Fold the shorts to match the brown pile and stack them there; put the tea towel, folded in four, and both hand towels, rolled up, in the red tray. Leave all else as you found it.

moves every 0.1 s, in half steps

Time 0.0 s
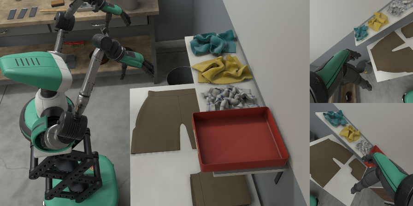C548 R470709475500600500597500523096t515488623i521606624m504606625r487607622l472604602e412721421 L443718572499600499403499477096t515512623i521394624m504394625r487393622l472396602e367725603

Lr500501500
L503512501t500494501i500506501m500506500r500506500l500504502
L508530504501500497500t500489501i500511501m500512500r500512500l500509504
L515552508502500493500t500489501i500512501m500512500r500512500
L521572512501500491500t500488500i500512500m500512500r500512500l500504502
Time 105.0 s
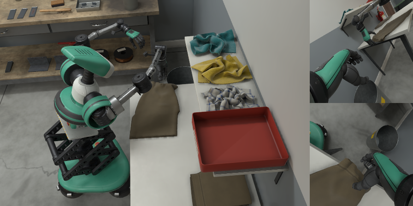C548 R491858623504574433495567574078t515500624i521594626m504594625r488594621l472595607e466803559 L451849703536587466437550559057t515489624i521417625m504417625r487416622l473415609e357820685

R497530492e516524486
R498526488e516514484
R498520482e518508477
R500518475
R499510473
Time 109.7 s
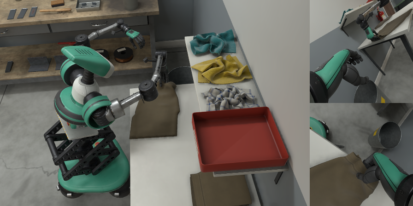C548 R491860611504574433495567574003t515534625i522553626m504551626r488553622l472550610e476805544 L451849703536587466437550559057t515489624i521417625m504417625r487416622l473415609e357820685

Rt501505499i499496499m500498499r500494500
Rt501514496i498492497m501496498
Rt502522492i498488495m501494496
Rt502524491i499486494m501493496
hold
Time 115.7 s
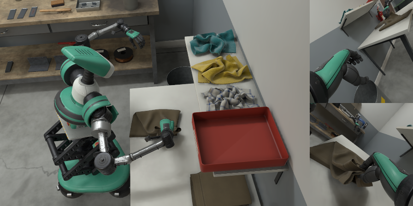C548 R495846508499591540497460591000t514536625i520551626m504551626r488548622l473549610e422827443 L451849703536587466437550559057t515489624i521417625m504417625r487416622l473415609e357820685

hold
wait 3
R499482511498500501500
R499464523496500499500
R498448537494500500500
R499436547491500499500
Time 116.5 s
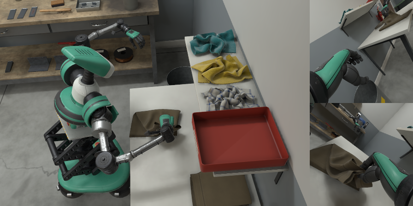C548 R494839512499593538497462593000t514536625i520551626m504551626r488548622l473549610e425826443 L451849703536587466437550559057t515489624i521417625m504417625r487416622l473415609e357820685

R499432553489500499500
R498436558489500499500
R498444558489500499500
R499450559489500499500
R499456566491500499500
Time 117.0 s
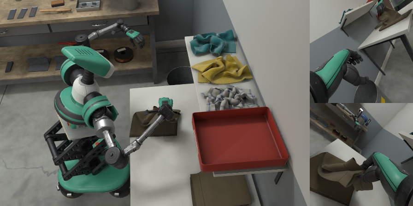C548 R494824527499596527496473596000t514536625i520551626m504551626r488548622l473549610e438820447 L451849703536587466437550559057t515489624i521417625m504417625r487416622l473415609e357820685

R498458575492500501500
R496460582492500501500
R497462585489500499500
R498464587489500499500
R498466587491502499500
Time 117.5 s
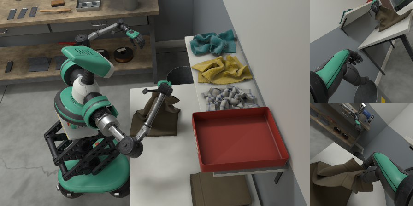C548 R493814549499598518496482598000t514536625i520551626m504551626r488548622l473549610e456813458 L451849703536587466437550559057t515489624i521417625m504417625r487416622l473415609e357820685

R497472579491502499500e550466555
R496476569491500499500e543464551
R496480552490500497500
R499488534491500499500
R499498511
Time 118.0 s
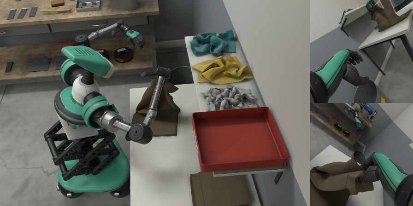C548 R492808565500600508496492600000t514536625i520551626m504551626r488548622l473549610e467805471 L451850703536587466437550559057t515489624i521417625m504417625r487416622l473415609e357820685

R499510485
R500522462504500499500
R499530448
R500534443504500501500
R502534442506500500500
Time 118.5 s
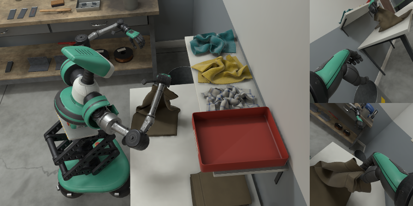C548 R493815555500599511496489599000t514536625i520551626m504551626r488548622l473549610e461810463 L451849703536587466437550559057t515489624i521417625m504417625r487416622l473415609e357820685

R501532441506500500500
R500530437506500500500
R501530434509500501500
R502532436509502501500
R501536441509502501500
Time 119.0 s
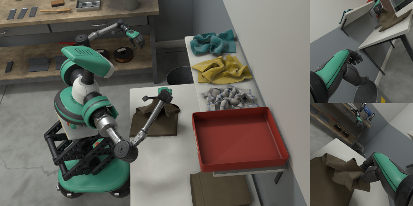C548 R493823541500598518497482598000t514536625i520551626m504551626r488548622l473549610e447817451 L451849703536587466437550559057t515489624i521417625m504417625r487416622l473415609e357820685

R498538446506500500500
R500540449506500500500e457522479
R501542453506500500500
R500546456506500500500
R499548458507500502500
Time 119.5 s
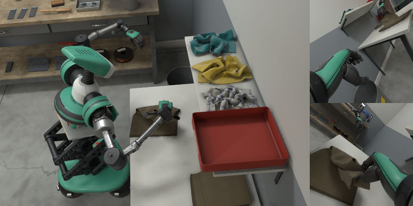C548 R494835526500597526498474597000t514536625i520551626m504551626r488548622l473549610e433822445 L451849703536587466437550559057t515489624i521417625m504417625r487416622l473415609e357820685

R499546465507500502500
R500544468506500500500
R500542475504500501500
R499538479504500501500
R501536483
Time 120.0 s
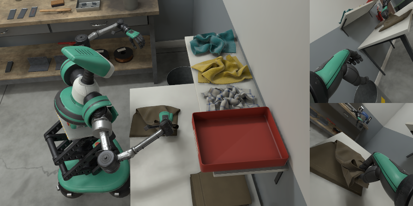C548 R494847519499595531498469595000t514536625i520551626m504551626r488548622l473549610e426824443 L451849703536587466437550559057t515489624i521417625m504417625r487416622l473415609e357820685

R501536483502500499500
R500534487502500499500
R499530490502500499500
R498524494502500499500
R499518496502500499500e498508501
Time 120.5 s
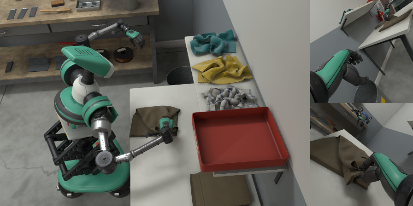C548 R494855516499594533498467594000t514536625i520551626m504551626r488548622l473549610e423825443 L451849703536587466437550559057t515489624i521417625m504417625r487416622l473415609e357820685

hold
hold
hold
R500492500
R501484497
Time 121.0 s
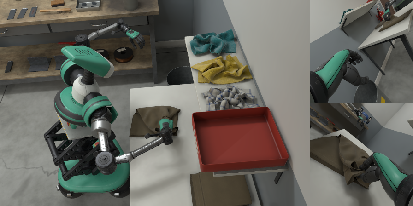C548 R494856515499594534498466594000t514536625i520551626m504551626r488548622l473549610e423826443 L451849703536587466437550559057t515489624i521417625m504417625r487416622l473415609e357820685

R503476495503502501500
R501472491503504501500
R501476489502504499500
R502482489502504499500
R504490486
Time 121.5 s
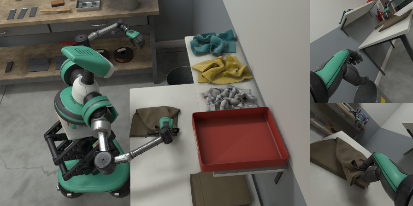C548 R495850513500594535500465594000t514536625i520551626m504551626r488548622l473549610e422826442 L451849703536587466437550559057t515489624i521417625m504417625r487416622l473415609e357820685

R503498484502502499500
R504506480502504499500
R503512478502504499500
R502518480503504501500
R501518485
